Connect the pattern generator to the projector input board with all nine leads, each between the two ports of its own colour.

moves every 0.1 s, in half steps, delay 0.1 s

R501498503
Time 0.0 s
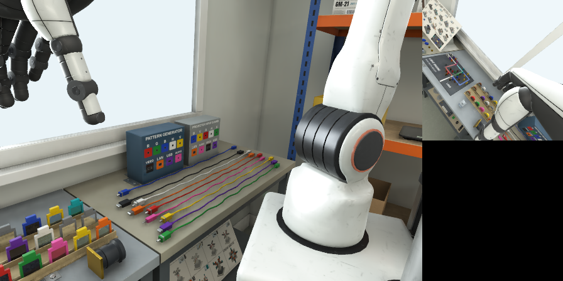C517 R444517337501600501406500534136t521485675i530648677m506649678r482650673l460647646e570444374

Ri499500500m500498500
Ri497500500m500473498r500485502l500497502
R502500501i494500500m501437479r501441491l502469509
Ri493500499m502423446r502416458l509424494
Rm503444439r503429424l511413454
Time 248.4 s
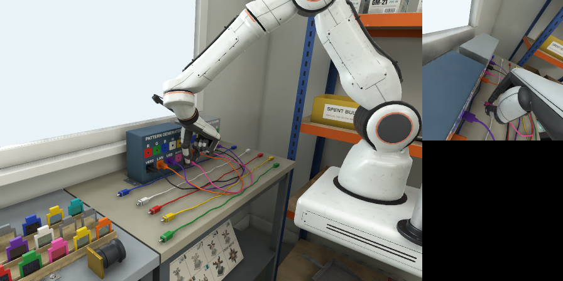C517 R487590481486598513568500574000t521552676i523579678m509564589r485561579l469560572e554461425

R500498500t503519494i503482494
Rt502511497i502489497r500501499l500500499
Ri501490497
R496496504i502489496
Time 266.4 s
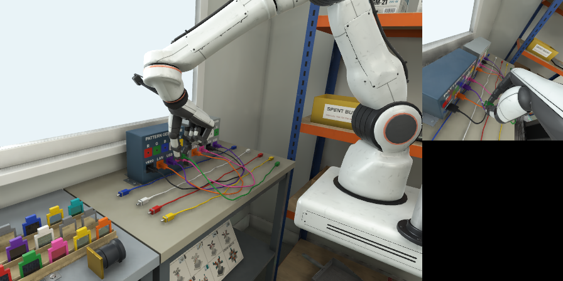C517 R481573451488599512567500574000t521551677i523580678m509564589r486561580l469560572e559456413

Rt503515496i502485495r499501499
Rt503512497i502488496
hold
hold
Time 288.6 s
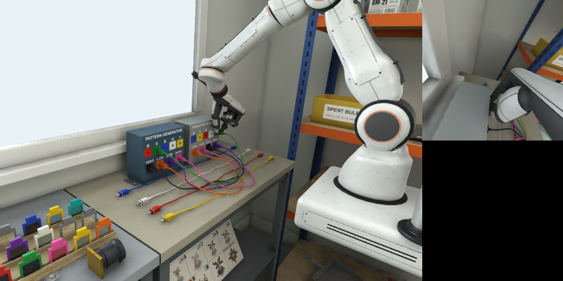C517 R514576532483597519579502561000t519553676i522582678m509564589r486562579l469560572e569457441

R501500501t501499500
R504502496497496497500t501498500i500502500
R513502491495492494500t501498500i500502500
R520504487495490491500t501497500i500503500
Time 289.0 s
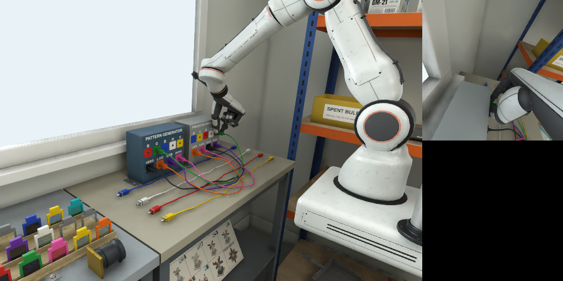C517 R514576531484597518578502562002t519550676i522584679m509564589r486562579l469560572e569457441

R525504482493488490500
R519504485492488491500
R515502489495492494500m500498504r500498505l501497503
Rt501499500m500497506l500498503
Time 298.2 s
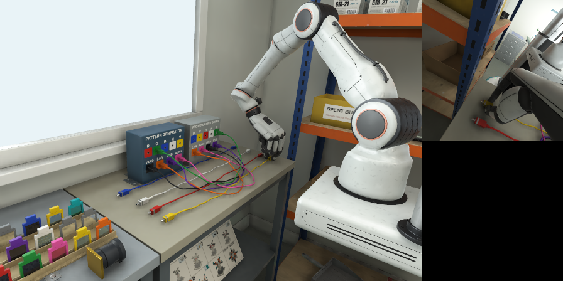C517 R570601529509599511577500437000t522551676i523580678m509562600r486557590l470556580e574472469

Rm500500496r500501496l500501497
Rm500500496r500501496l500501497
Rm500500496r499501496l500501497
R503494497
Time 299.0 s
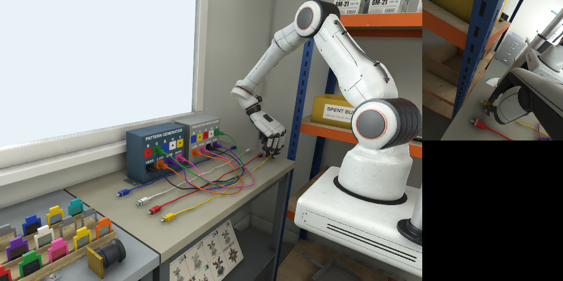C517 R570597529509599511578500437000t521551676i523580678m509563591r486558581l469559573e575470467

R477458481500478497500t501512496i501488496
R468464478499470499500t502515496i502485495r499502499
R464466473500466500500t502518495i503483494
R461464470501466499500t502520494i503480493
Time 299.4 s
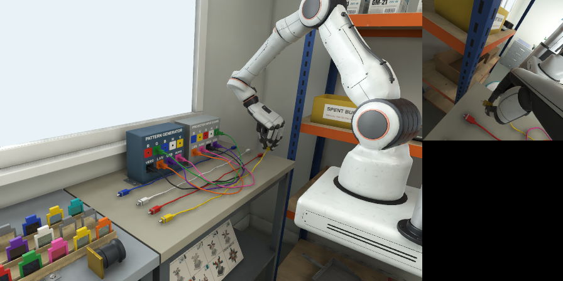C517 R565588525508599512587499451000t521551676i523581678m509564589r486560579l469559572e575464459

R463464472501466499500t503522492i504478491
R461466473500464500500t503524491i504476490
R461466473500464500500
R463466472501466501500
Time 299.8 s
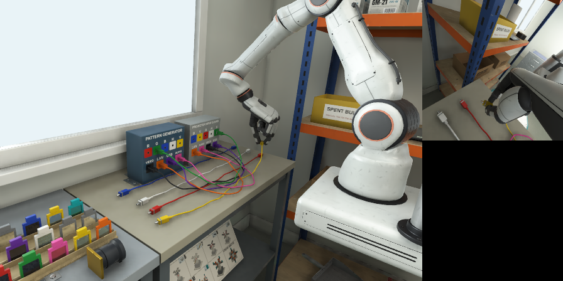C517 R556580520504599515597499476000t521552676i524580678m509564589r485560579l469559572e575457449

R463470472501466501500
R460474472500464500500
R459478470500466500500
R459482470500466500500
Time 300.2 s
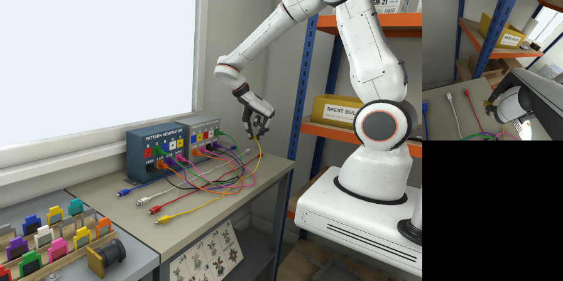C517 R547574514500599516600500504000t521552676i524580678m509564589r485560579l469559572e577453439

R459488470500466500500
R457492472501464501500
R456494470500464503500
R454498469500464503500
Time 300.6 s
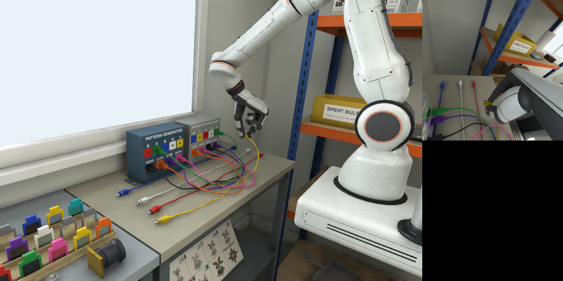C517 R537571507496599515595499531000t521552676i524580678m509564589r485560579l469559572e579450432

R456502470500464500500
R453504470500464500500
R451504471501464501500
R447508478501468501500
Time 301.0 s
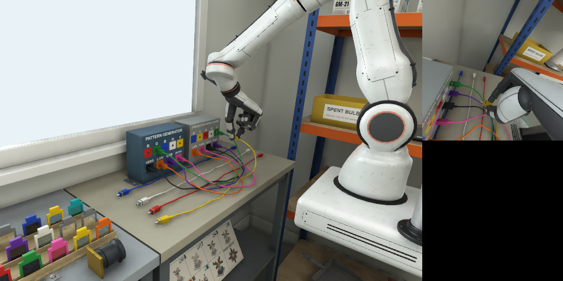C517 R526572501492599514583499556000t521552676i524580678m509564589r485560579l469559572e580449427

R438510492500470503500
R434512512499478501500
R440514526499488501500t504524491
R451514529500494503500t504521493i503479492
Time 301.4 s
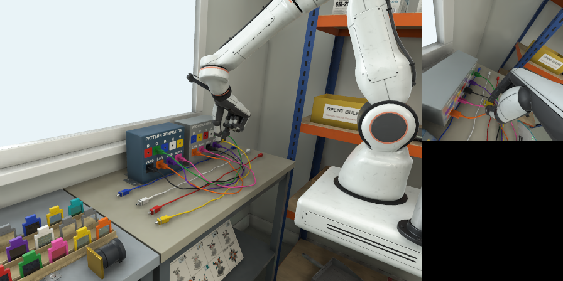C517 R513574499489599512569499573000t521552676i524580678m509564589r485560579l469559572e575450427

R469508526t504523492i503477491
R485502516t504524491i503476490
Rt504521493i503479492
R501498501t503519494i503481493
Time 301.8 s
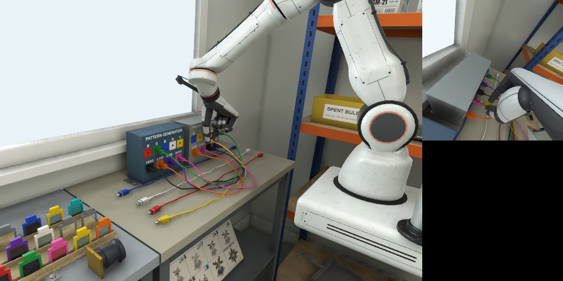C517 R504577504488599511567500575000t522552676i523580678m509564589r485560579l469559572e569453431

Rt503511496i502489496m500500499r500501499
Rt503511497
hold
Rt502512497m500500501
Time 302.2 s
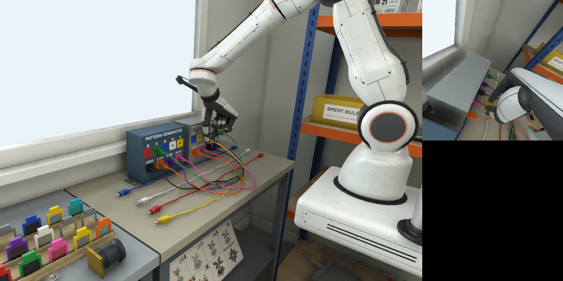C517 R504577504488599511567500574001t522551677i523580678m510565588r486561579l469559572e569453431

R497496503
R490496510
R485496514
R490498512
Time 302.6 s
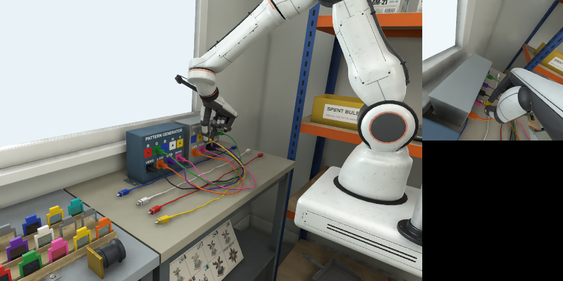C517 R503576505487599511567500574001t522551677i523581678m510565589r486561579l469559572e568454431

R491498508
R493496507
R493496507
R494498505
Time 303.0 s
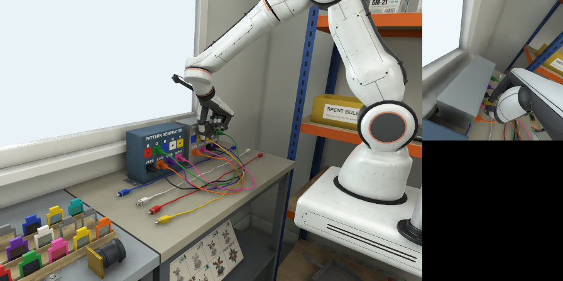C517 R500576507488599511567500574001t522551677i523581678m510565589r486561579l469559572e566455433

R497500503
R497498503t503514496i502487496
Rt503516495i503484495
Rt503519494i503481494
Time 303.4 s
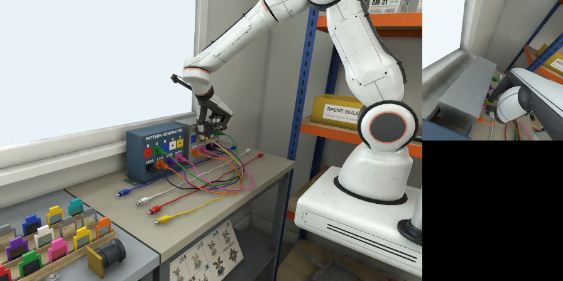C517 R499576508488599511567500574000t521551677i523581678m510565589r486561579l469559572e565456433

Rt504521493i504479492
Rt504523492i504476491
Rt505524491i504475489
hold
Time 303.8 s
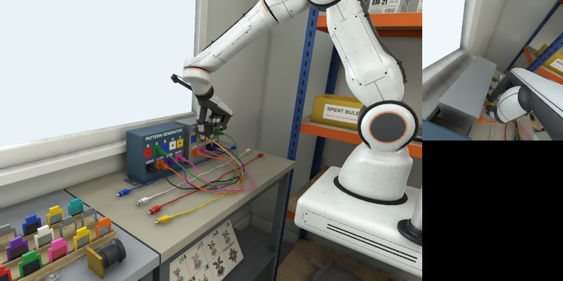C517 R499576508488599511567500574000t521552676i524581678m510565589r486561579l469559572e565456433

R499498501501502501500
R499498501503506503500i504476490
R496496501503508503500
R496496501503508503500
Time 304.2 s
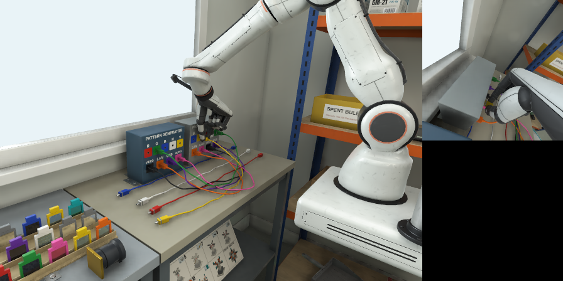C517 R499576508487598512569500573000t521552676i523580678m510565589r486561579l469559572e565456433

R496498504503506503500
R496498504503506503500
hold
R496498504
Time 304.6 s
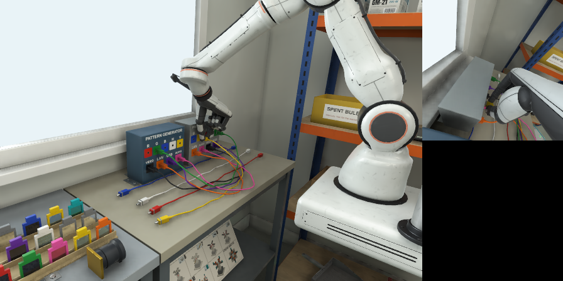C517 R499576508487598514573500569000t520552676i523581678m510565589r486561579l469559572e564457433

hold
hold
R496496504500504503500
R496496504501506504500
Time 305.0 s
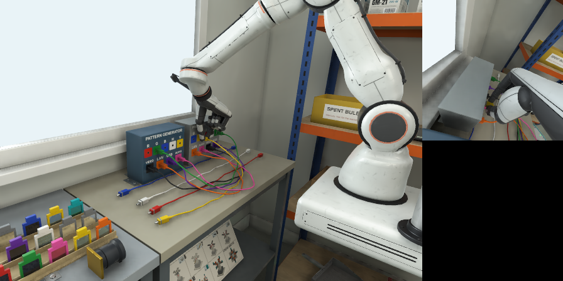C517 R499576508487598515573500568000t519552676i523581678m510565589r486561579l469559572e564457434

R494498505504506504500
R494498505504506504500t508524492
hold
hold
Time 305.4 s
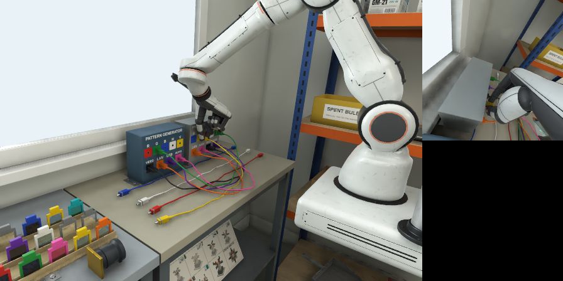C517 R499576508486598517576500564000t519552676i523581678m510565589r486561579l469559572e563457434

R494496505503500503500
R493496507504502504500
hold
R491498508503502503500t510524492
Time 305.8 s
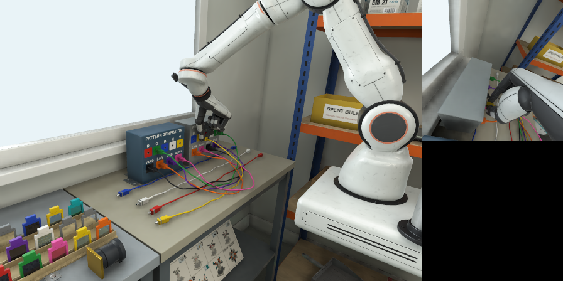C517 R498576509485597518577501563000t518552676i523581678m510565589r486561579l469559572e563457433

hold
hold
hold
R494496505501494504500
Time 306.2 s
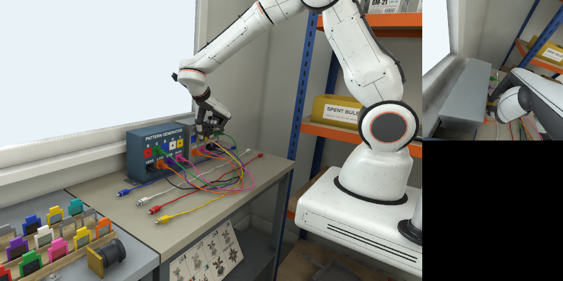C517 R498576509485597519578501562000t518552676i523581678m510565589r486561579l469559572e563458434

R496496504500490503500
R499498501501490501500t511523492i504476491
R499500499501492501500
R499498499
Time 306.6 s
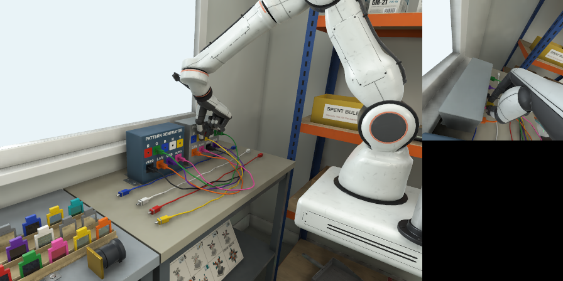C517 R498576508483597518575501566000t519552676i523581678m510565589r486561579l469559572e564456433

hold
hold
R500496503t504512497i502487496
R501496504t499500500i500499500
Rt500499500i500501500
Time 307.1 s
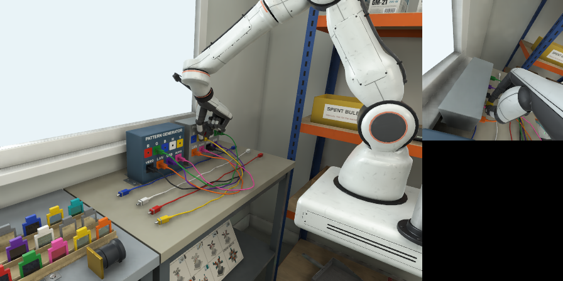C517 R498576508482597517574501567000t521552676i523581678m510565589r486561579l469559572e565456432

R503498503t501499500i500502500
R504500499499498499500t501499499i500502499
R509502495495498494500t501498500i500502500
R514502492493498490500t500497500i499503500
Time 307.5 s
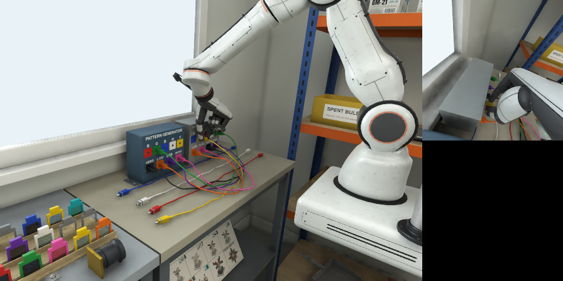C517 R499576508483597516573501568004t521549676i523584678m510565589r486561579l469559572e565456433

R516504491493496490500t500498500
R513502491493496493500m500497505r500498506l501498505
R510500493495498494500t501500500m500499505r500498505l500498504
Rm499500508r500497510l501497508
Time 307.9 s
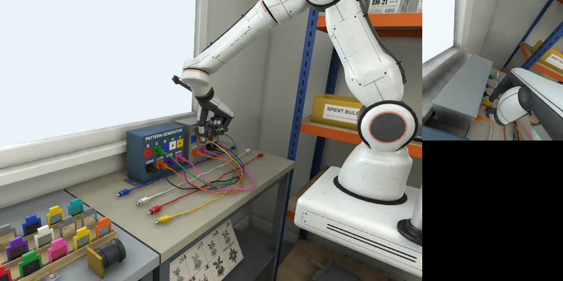C517 R501577506489599511572500570007t521547676i522586678m510564590r486560580l469559573e565456433

Rm499500505r500499506l500499505
Ri500499500m500496507r500500505l501500504
Rm500498506r500500503l501500502
Rt500503500i501496500m500500507r500499505l501499504
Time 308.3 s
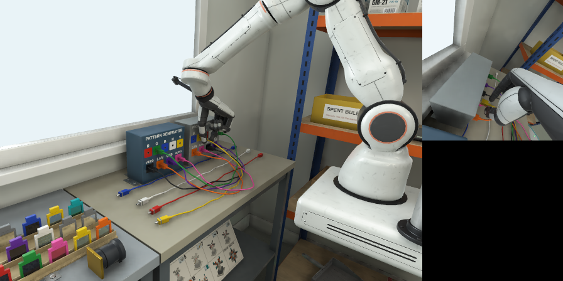C517 R502577506490599510572500570006t521547677i522587679m509562599r486558589l469556581e565456433

Rt500505500i501493500r500499504
hold
Rt500504500i501493500
Rt500504500i501493500
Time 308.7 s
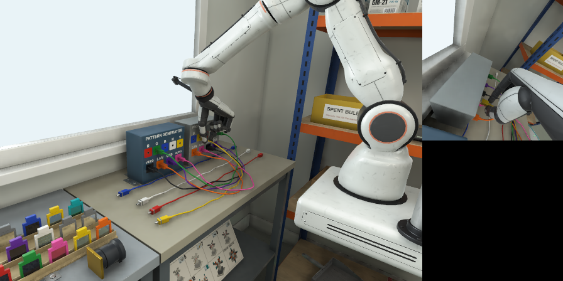C517 R502577506490599510572500570000t521551677i523581679m509562605r486557594l470555585e565456433

Rt500501500i500497499
Rt501507497i501491496m500500498r500500498l501500498
R501500499t502514495i502486494m500499495r500500496l501501496
Rt502524492i504476490r500500496
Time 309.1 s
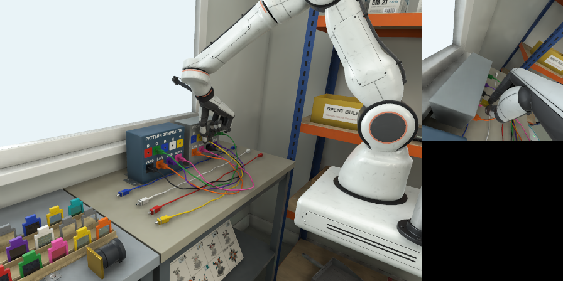C517 R502577506490599510572500570000t521552677i523576679m509562605r486557594l470555584e565456433

Rt503525492i504475490m500500495r500500496l501501496
R501498501t503526491i505473489m500500495r500500496l501501496
Rr500500496
Rm500500496r500501496l500501497
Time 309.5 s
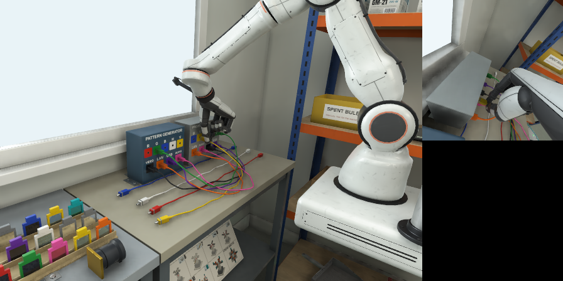C517 R504578505491599510572499569000t521561675i531576679m509561598r486557588l470557579e565456433

Rt505516494i502477490m500500496r500501496l500501497
Rt506514495i503480492
R497498497t505504498i501491496m500500503r500499502l501499502
Rt504492501i499505499r500499506l500500505
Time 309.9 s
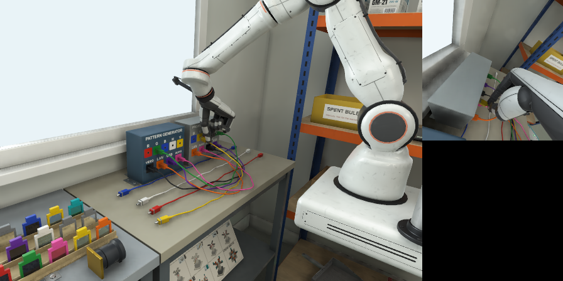C517 R503577506491599510572500570000t517562674i524573678m509561593r486558583l470558575e565456433

Rt505486502i499512500m500501510l500499505
R499500501t504485503i499513501
R501504501t502487502i499511501m500501507r500500503l500500502
R503504503t500495501i499503500r500500503l500500502
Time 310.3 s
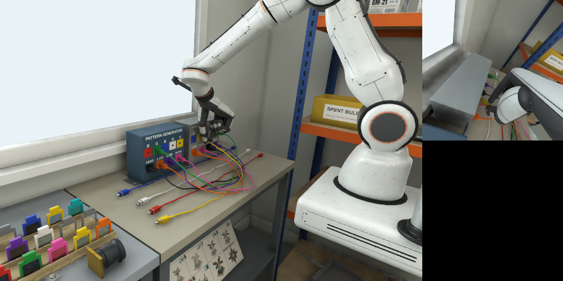C517 R502578505490599510572500570005t522548676i523585678m509562603r486557589l470557580e564456433

R504502502t499500500r500500503l500500502
Rt500503500r500500503l500500502
Rt500503500i500499500l500499502
hold
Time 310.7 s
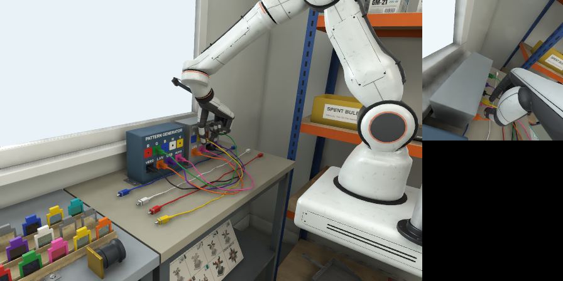C517 R502578506490599510572500570008t521546677i522587678m509562606r486557593l469557583e564457433

Rl501499501
Rt500502500i500499500
Rt500505500i501496500
Rt500506500
Rt499505500i500495500
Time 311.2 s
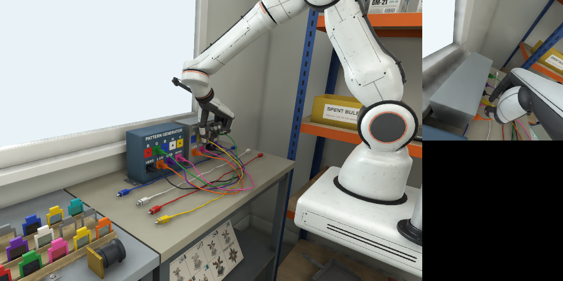C517 R502578506490599510572500570002t522550677i523584678m509562606r486557594l470556584e564457433

Ri500496500
Rt500500499i500496500
Rt501504499
Rt502511497i502492497m500500496r499501496l500500497
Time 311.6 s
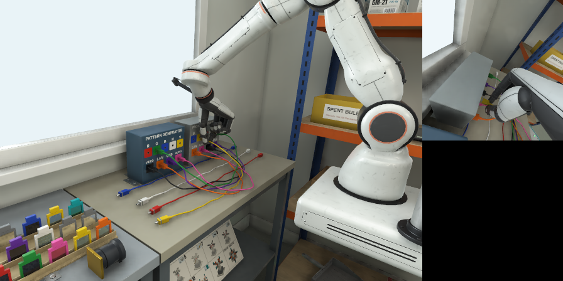C517 R502578506490599510572500570000t521552677i523580678m509562606r486557594l470556584e564457433

Rt502513496i502491496m500499495r500500496l501500496
Rt502513496i502489496r500500496l501501496
Rt502513496i501488496m500500495r500500496l501501496
Rt502515495i502485495m500500495r500500496
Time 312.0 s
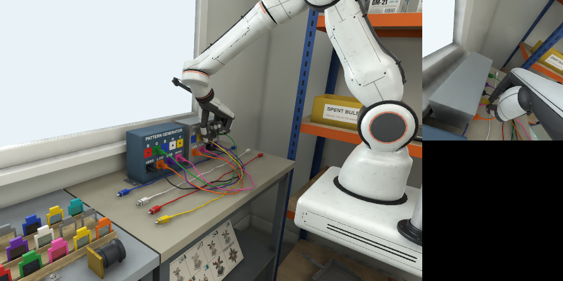C517 R502578506490599510572500570000t520556676i523579678m509562601r486557590l470556580e564457433

Rr500500496l500501497
Rt503512496i502489496m500500496r500501496l500501497
R499496501500502500500t503515495i503486495m500500496r500501496l500501497
R497494503500504500500t503518494i503483494m500500496r499501496l500501497
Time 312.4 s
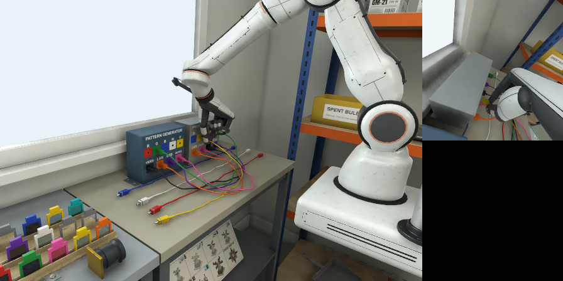C517 R502578506490599510572500570000t520556676i523578678m509562595r486557585l470558576e564457433

R494494505500506500500t503520493i503481493m500500496r499501497l500501497
R493494507501506501500t504522492i503478491m500501496r499501497
R490496507501506501500t505523491i504476490r500502498l500501498
R490496507501506501500m500502498
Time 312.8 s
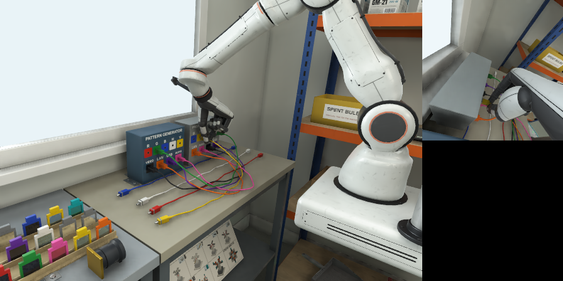C517 R502578506491599511575499566000t518558676i523579678m509563590r486558581l469559573e563458434

R488496508499506501500r500502499
R487496509500506503500
R487496512501504501500
R485496511501504501500
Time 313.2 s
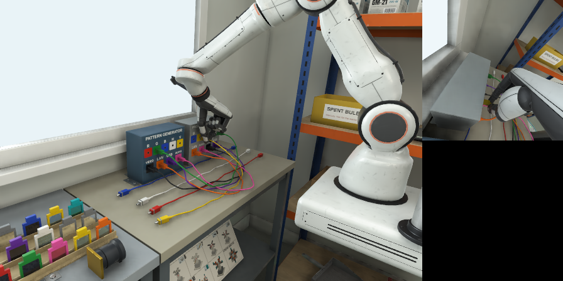C517 R501578507492599511578500562000t516559675i523580678m510564589r486560580l469559572e561459435

R485496511
hold
hold
R483494508501500501500
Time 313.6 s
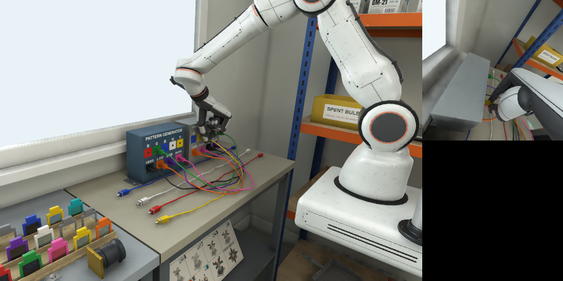C517 R501578507493599511580499560000t515560674i523580678m510565589r486560580l469559572e560460436

R481492506
R481494506
hold
hold
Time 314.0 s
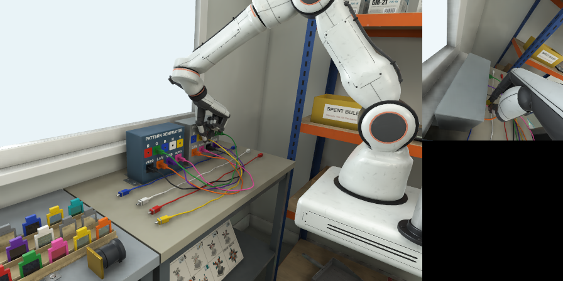C517 R500577507493599511581499559000t515560674i523581678m510565589r486560580l469559572e559460436

R494496503t508520493
R499496499t507512496i503482493m500500503r500499502l501499502
Rt506497500i501496497m499498510r500498505l501497507
R499494499t505487502i499506500m499499510r500497511l501498508
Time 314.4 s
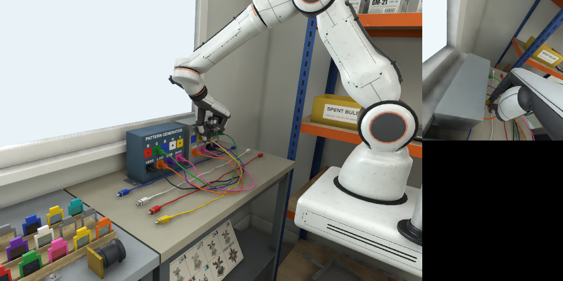C517 R500577507492599511580499560000t516560675i523581678m510564591r486560581l469559573e560460435

R504486496t505486502i499507500m499498512r500498507l501498510
R512472489t505487502i499506500
R522458477500498500500t502495501m500499505r500500503l501499504
R525450466500492500500t500499500i500501500m500500502
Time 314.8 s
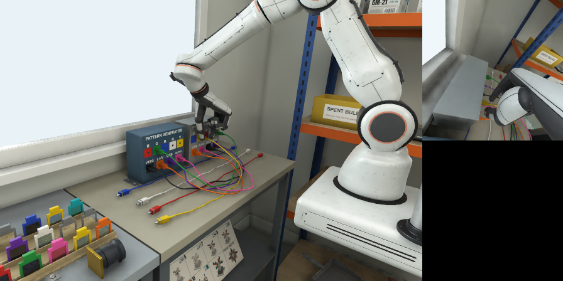C517 R501573505492599511580499560009t522545677i522587678m509562604r486557589l470556584e562458434

R513462450500482500500t499501500i500500501r500500503
R498482436500472500500r500500503
R487494433500466500500i500499500
R485498434500464500500t500501500
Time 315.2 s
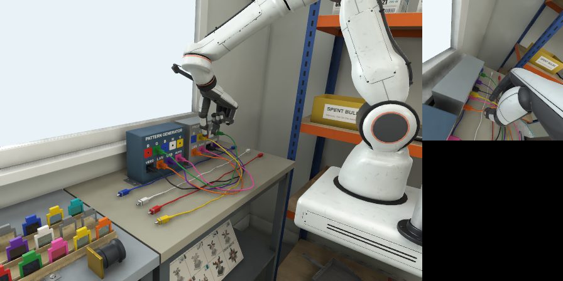C517 R502567493490599510569499573009t521545677i522588679m509562605r486557593l470556585e572451426

R485502434499464499500
R485506437497464500500
R485510440499466501500
R487512439499466501500
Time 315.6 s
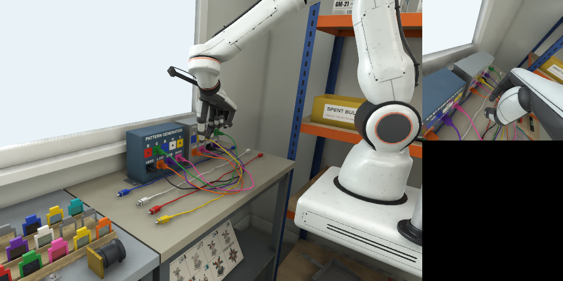C517 R498568479488599507546499589007t521546677i522587678m509562605r486557594l470556585e578448420

R486516442499464501500
R486518442499464501500
R486518444499464501500
R486518444499464501500
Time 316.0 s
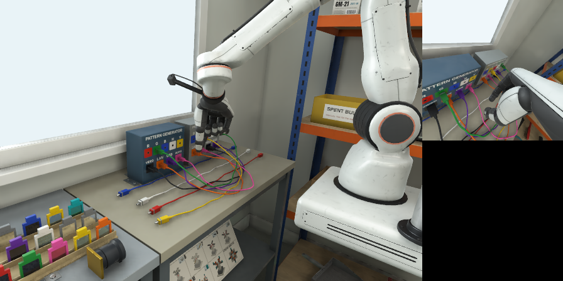C517 R495572465486599504520499598007t521546677i522587678m509562605r486557594l470556585e583446416

R486518444499464501500
R485520443499464501500
R485520443499466501500
R486518444499466501500
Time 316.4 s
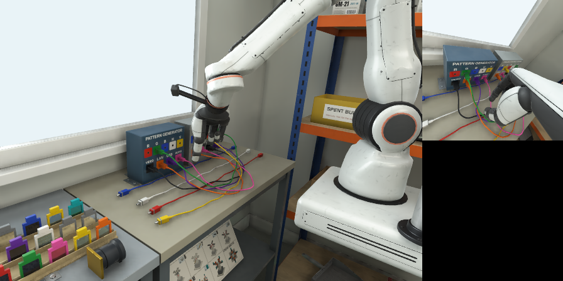C517 R491577452486599500493499600007t521546677i522587678m509562605r486557594l470556585e586446414

R485518443497464500500
R484520441499464501500
R484522439499464501500
R482522434499464501500
